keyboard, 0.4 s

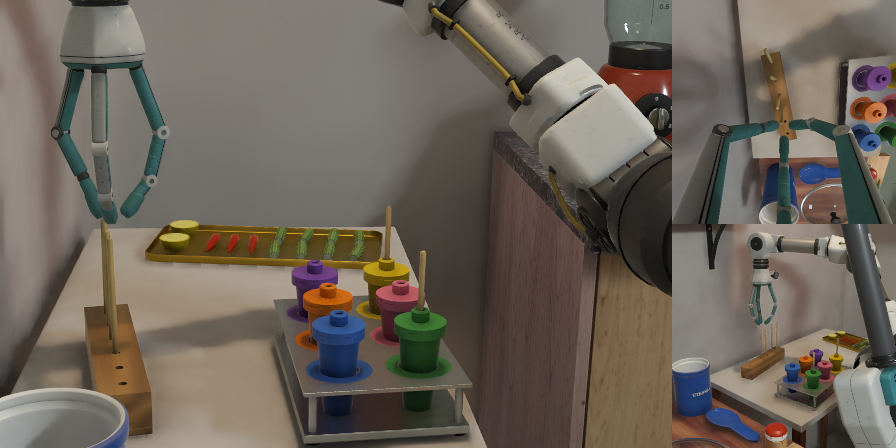R -222 301 1086, 2 100 -3, 90 -3 -44, 18, tips 0 -15 199, 13 7 199, -14 8 199. Camera 1301, 0 28 96, 100 -1 0

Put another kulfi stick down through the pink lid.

> a1 f1 w1
